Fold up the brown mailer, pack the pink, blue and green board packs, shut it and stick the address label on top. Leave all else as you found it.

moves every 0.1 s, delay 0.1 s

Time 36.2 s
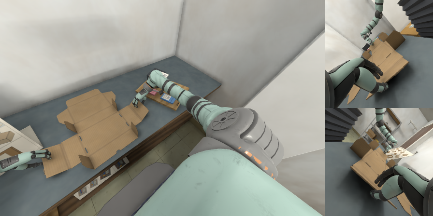C552 R473634360480597485424475440018t513525604i518556605m503556605e548595331 L382634278517597518433525430020t512477605i518444605m504445605e394594193

R489483489497500504500t500501499 L512483510503500496500t501496499
R488486488e493503498 L513486511
R491487491500500500500t500501499 L511487508t501498500
R508482506502500497500t500501500 L494482492498500503500t500499500
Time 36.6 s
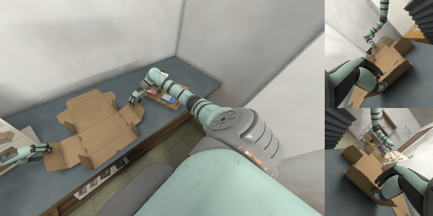C552 R468627355476595481425469441019t513524604i518556605m503556605e548596331 L386627282521595522434530431017t513474604i518444605m504445605e393593194

R521476518504500494500 L479476479495500506500
R506473508507500492500 L495472489494500509500t500500501
R481474493508499490500 L518474504495500512500t500501500
R464485491507499491500t500501500 L529485505500499513500t500501500
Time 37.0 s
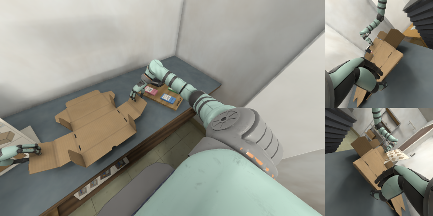C552 R471618359484598487423479440019t513524604i518556605m503556605e550589335 L383618278513598516432520430017t513474604i518444605m504445605e389587191

R455497496505499494500t500501500 L532497500506499513500t500501500
R453503498504499496500t500501500 L533502496509500513500
R453504498504499496500 L533503495510500513500e515520483
R453504498504499496500 L534503495510500513500e517522486
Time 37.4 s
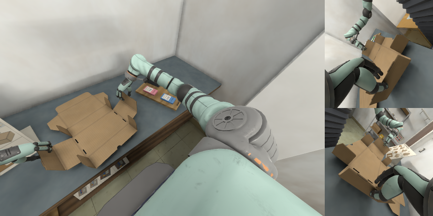C552 R454616358495600495423493437020t513523605i518556605m503556605e533584338 L396615279492597522430510429021t513478605i518444605m504445605e391589185

R456503498504499497500 L534503495510500513500e518521488
R473502498503499498500 L533503496510500513500e519522489
Rt500502499 L533503496510500513500t500497499e522523491
L534504496509500514500e526525492
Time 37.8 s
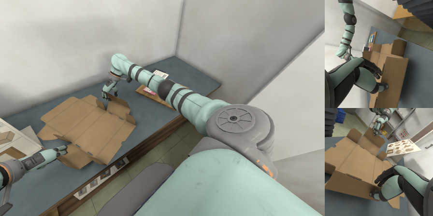C552 R437618358501600499424500435021t513523605i518556605m503556605e513577335 L410617278473589536428506430021t513478605i518444605m504445605e399598178

L532503497509500513500
L520501498506500508500
L507500499t500497499
hold
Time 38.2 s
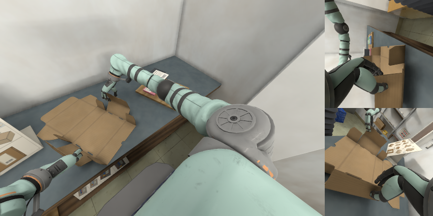C552 R436618358500600500424500435020t512523604i518556605m503556605e512577335 L421618277458578546428502431021t512478604i518444605m504445605e409607175

Lt501496499
Rt501501500i500498500m500497500 Lt501499500i500502500m500503500
Rt501500500i500495500m500495500 Lt501500500i500505500m500505500
Rm500495500 Lt501501500m500505500
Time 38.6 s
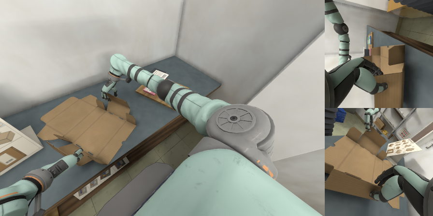C552 R436618358500600500424500435021t512522604i518555605m503555605e512577335 L421618277458578546428502431020t512477604i518445605m504445605e409607175

Ri500495500m500495500 Li500505500m500505500
Rt500501500i500495500m500495500 Li500505500m500505500
Ri500495500m500495500 Li500505500m500505500
Ri500495500m500494500 Lt500499500i500505500m500506500
